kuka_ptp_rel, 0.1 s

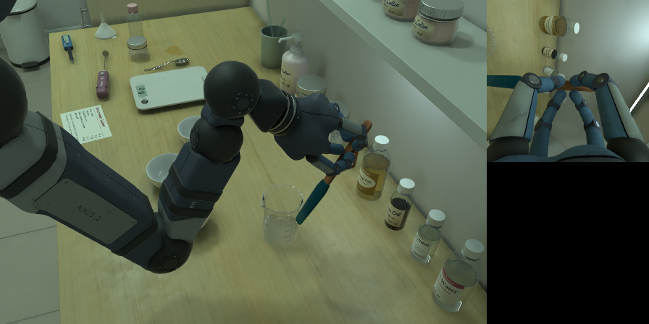R joints -6 23 139 -1 -110 40, 476 46 246, 78 7 -62, 53 -59 60, 17, tips 0 -17 145, 17 -2 144, -2 16 144, -16 1 144. Torso joints 283. Base. Camera 137 -450 723, 24 71 -66, 95 -31 0

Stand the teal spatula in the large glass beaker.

PTP_REL {A1 -1.45, A2 -0.35, A3 1.38, A4 0.71, A5 0.90, A6 -0.03}
GRIP(2.5)
